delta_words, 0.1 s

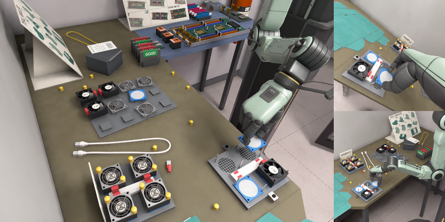R 282 503 436, 1 100 -2, -86 0 -51, 22, tips 20 28 149, 20 84 150, 8 54 76, -13 51 68. Base. Camera 594, 4 69 73, 100 -5 0

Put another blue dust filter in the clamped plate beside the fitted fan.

R right 4 down 9 near 1 tipnear 1 ccw 1 tipright 1 close 15t501513498i502487497m500499501r500500500
